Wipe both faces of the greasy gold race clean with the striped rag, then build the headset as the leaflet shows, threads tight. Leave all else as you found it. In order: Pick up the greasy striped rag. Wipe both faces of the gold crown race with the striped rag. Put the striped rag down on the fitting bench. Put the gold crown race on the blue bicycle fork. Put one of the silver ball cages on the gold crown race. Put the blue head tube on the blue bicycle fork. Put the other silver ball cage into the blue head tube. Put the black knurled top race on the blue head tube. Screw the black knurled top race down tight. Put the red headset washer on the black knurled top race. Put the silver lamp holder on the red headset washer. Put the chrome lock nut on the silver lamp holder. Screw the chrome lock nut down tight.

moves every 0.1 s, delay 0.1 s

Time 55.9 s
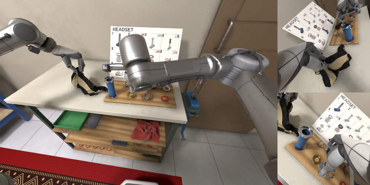C542 R487580350500600500490500600031t514518622i516583624m507547580r489544571e578544329 L413577372500600500419500442000t518452634i528443637m505446636r489448632e352546283 E505542

L465530503t505461476
L468528502t505461476m500515491
L474522501t505461476
L482515501t505461476
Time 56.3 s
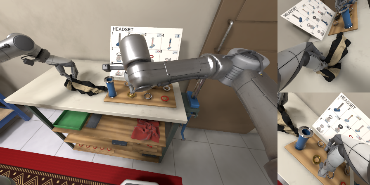C542 R487580350500600500490500600031t514518622i516583624m507547580r489544571e578544329 L400588374500600500418500442000t518452633i528443637m505446636r489448632e351548279 E505542

L492508500t505461476
Lt505462477m499515491
Lt504469483i491524488m500512493
Lt502476489i492520492m500510495
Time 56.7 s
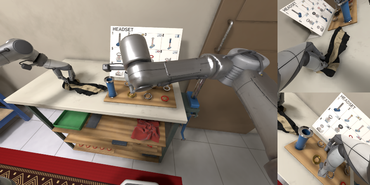C542 R487580350500600500490500600031t514518622i516583624m507547580r489544571e578544329 L395592374500600500419500442000t518451633i528443637m506446636r489448632e350549278 E505542

Lt502482492i493517493m498509495
Lt502482492i493517493m497510495
Lt502482492
Lt502482492
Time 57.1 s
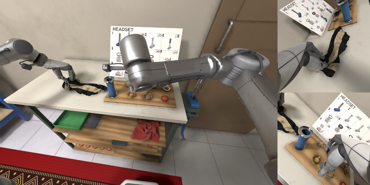C542 R487580350500600500490500600031t514518622i516583624m507547580r489544571e578544329 L396592374500600500419500442000t518452634i527442637m506444637r489448632e350549278 E505542

Lt502482492
Lt502482492
Lt502481492
R501502499 Lt502481492
R500508500 Lt502481492
R500515501 Lt502481492
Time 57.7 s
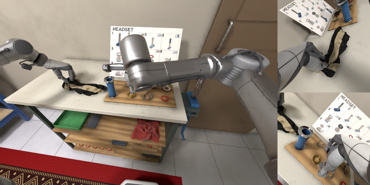C542 R487581350500600500490500600031t514518622i516583624m507547580r489544571e578545329 L396592374500600500419500442000t518452634i528443636m507444637r489448632e350549278 E505542

R499522501 Lt502481492
R499525501 Lt502481492
R500523500 Lt502481492
R501518500 Lt502481492
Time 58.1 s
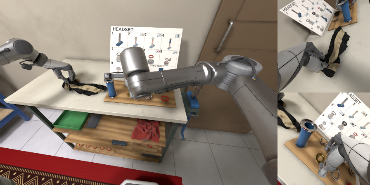C542 R487589350500600500490500600031t514518622i516583624m507547580r489544571e578549330 L396592374500600500419500442000t518452634i528443636m507444637r489448632e350549278 E505542

R501510499 Lt502481492
Lt502481492
Lt502481492
R501501499 Lt502481492
Lt502481492
Lt502481492
Lt502481492
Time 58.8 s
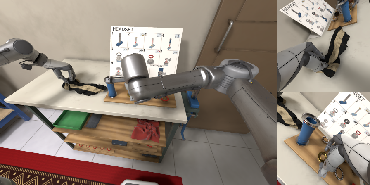C542 R487593350500600500490500600031t514518622i516583624m507547580r489544571e578553329 L396592374500600500419500442000t518452634i528443636m507444637r489448632e350549278 E505542

Rt500503500i500497500 Lt502481492
Rt501505500i501495500 Lt502481492
Lt502481492
Ri501495500 Lt502481492
Ri500495500 Lt502481492
Rt500502500i500495500 Lt502481492
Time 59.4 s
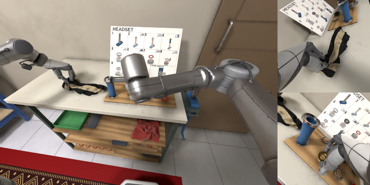C542 R487593351500600500490500600024t515523622i517577624m507547580r489544571e578553329 L396592374500600500419500442000t518452634i528443636m507444637r489448632e350549278 E505542

Rt501504500i501495500 Lt502481492
Ri501498500 Lt502481492
Rt500502500i500497499 Lt502481492
Rt500504499i500495498m500500497r500500498 Lt502481492
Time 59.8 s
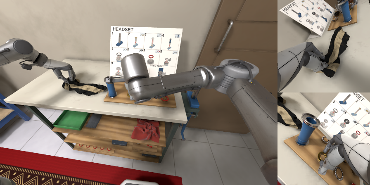C542 R487592351500600500490500600020t515524622i518574624m507547580r489544571e578553329 L396592374500600500419500442000t518452634i528443636m507444637r489448632e350549278 E505542

Rt500504499r500500497 Lt502481492
Rt501506499i501495499m500500496r500500497 Lt502481492
Rm500500497r500500497 Lt502481492
Rm500500497r500501497 Lt502481492
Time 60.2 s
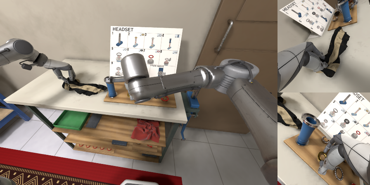C542 R487592351500600500490500600020t515524622i518573623m507547576r489544568e578553329 L396592374500600500419500442000t518452634i528443636m507444637r489448632e350549278 E505542

Lt502481492
Rt501507498i501493498m500500498r500501498 Lt502481492
Lt502481492
Rt501509498i501492497m500500497r500501498 Lt502481492
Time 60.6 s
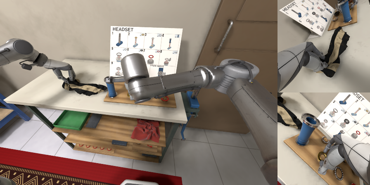C542 R487592351500600500490500600020t515524622i518573624m507547574r489545565e578553330 L396592374500600500419500442000t518452634i528443636m507444637r489448632e350549278 E505542

Lt502481492
Rt501510498i502490497m500500497r500501497 Lt502481492
R501500499t501511498m500501498 Lt502481492
R501499499 Lt502481492
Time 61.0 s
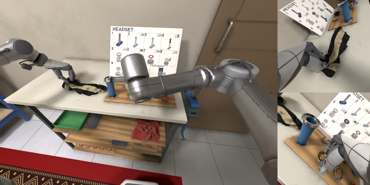C542 R487592351500600500490500600020t515524622i518573624m507547570r489546563e578553329 L396592374500600500419500442000t518452634i528443636m507444637r489448632e350549278 E505542

R500498499t501511497m500501498r500500498 Lt502481492
R500497499 Lt502481492
R501495499 Lt502481492
R501490500t501509498i501490496 Lt502481492
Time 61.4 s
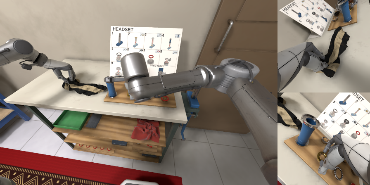C542 R487592350500600500490500600020t515525622i518573624m507548568r489546561e578552329 L396592374500600500419500442000t518452634i528443636m507444637r489448632e350549278 E505542

R500481500500499500500t501506499i500493498r500501500 Lt502482492
R496470500500496500500t501504499i500495498r500500501 Lt502482492
R490456501500491500500t501505499m500500501 Lt502481492
R483448503500486500500t501506499i501493498 Lt502481492
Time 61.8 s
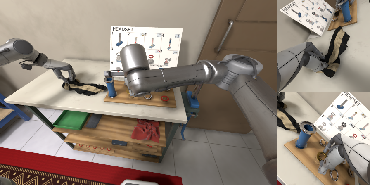C542 R485582351500600500487500599020t515525622i518573624m507549568r489546561e577545330 L395592374500600500419500442000t518452634i528443636m507444637r489448632e350549278 E505542

R473446506500482500500t501507498i501492497e484467500 Lt502481492
R461454509500479500500t501508498i501491497m500500499r500500499e474472501 Lt502481492
R448469512500477501500t501509498e463483503 Lt502481492
R438485514500476501500t501510498i502490496e454494504 Lt502481492
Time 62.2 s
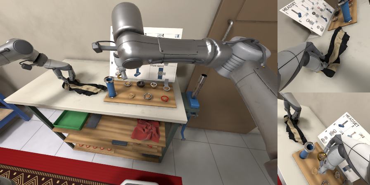C542 R472561354501600500461501592020t515525622i517573624m507549568r489546561e567533330 L395592374500600500419500442000t518452634i528443636m507444637r489448632e350549278 E505542

R433495515500475501500t501510498e448500503 Lt502481492
R433503515501476501500e444505501 Lt502481492
R435512514501479502500e446509498 Lt502481492
R441525513501483502500 Lt502481492
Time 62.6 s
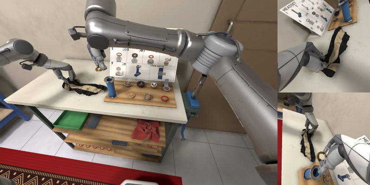C542 R449559359501600499436502576020t515525622i518573624m507548568r489546560e551533330 L396592374500600500419500442000t518452634i528443636m507444637r489448632e350549278 E505542

R452539510501489502500 Lt502481492
R463549508501494501500 Lt502481492
R471555506 Lt502481492
R477553505 Lt502481492
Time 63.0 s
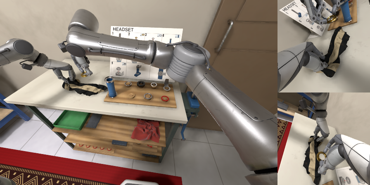C542 R428573364501600498423502564020t515525622i518573624m507548568r489546560e533541328 L396592374500600500419500442000t518452634i528443636m507444637r489448632e350549278 E505542

R484547502 Lt502481492
R492539501 Lt502481492
R498530499501500501500e499516499 Lt502481492
R500520499 Lt502481492
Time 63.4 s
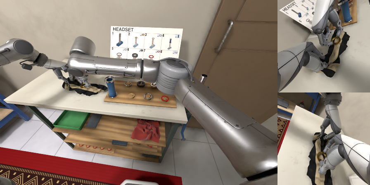C542 R421593365501600499423501563020t515525622i518573624m507548568r489546560e526553327 L396592374500600500419500442000t518452634i528443636m507444637r489448632e350549278 E505542

R501510499 Lt502481492
Rt501511497i502489496 Lt502481492
R501501499 Lt502481492
Lt502481492
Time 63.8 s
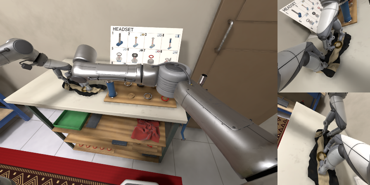C542 R420596365500600499423501563020t515525622i518573624m507548568r489546560e526554327 L396592374500600500419500442000t518452634i528443636m507444637r489448632e350549278 E505542

R501501499 Lt502481492
Lt502481492
Lt502481492
R507501498 Lt502481492
R515502497 Lt502481492
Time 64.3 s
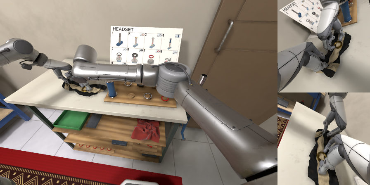C542 R420596365500600499423500563020t515525622i518573624m507548568r489546560e526554327 L396592374500600500419500442000t518452634i528443636m507444637r489448632e350549278 E505542

R515502495t501509498 Lt502481492
R507501493t501510498i501490497 Lt502481492
R494501494500500500500t501510498 Lt502481492
R485502498t501510498 Lt502481492
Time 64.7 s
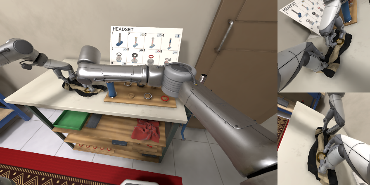C542 R424596364500600500423500563016t516527622i518570624m507548568r489546560e530555328 L396592374500600500419500442000t518452634i528443636m507444637r489448632e350549278 E505542

R481502503 Lt502481492
R481502508 Lt502481492
R488501509 Lt502481492
R496501508 Lt502481492
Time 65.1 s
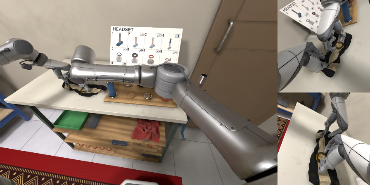C542 R418596365500600499423501563016t516527622i518570624m507548568r489546560e523555326 L396592374500600500419500442000t518452634i528443636m507444637r489448632e350549278 E505542

R508502505 Lt502481492
R516502500 Lt502481492
R521501495 Lt502481492
R521501491 Lt502481492
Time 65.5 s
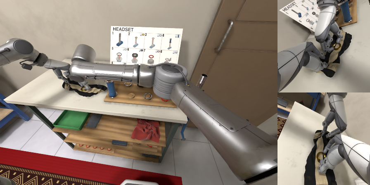C542 R419596367500600500423500563016t516528622i518570624m507548568r489546560e524555326 L396592374500600500419500442000t518452634i528443636m507444637r489448632e350549278 E505542

R514502490 Lt502481492
R506502490 Lt502481492
R495502494 Lt502481492
R486501498 Lt502481492
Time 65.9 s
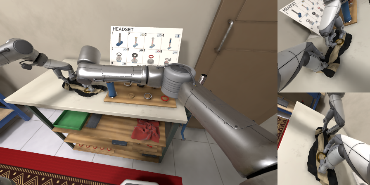C542 R424596364500600500423500563016t516528622i518570624m507548568r489546560e531556328 L396592374500600500419500442000t518452634i528443636m507444637r489448632e350549278 E505542

R481501503 Lt502481492
R481501507 Lt502481492
R488501509 Lt502481492
R497501509 Lt502481492
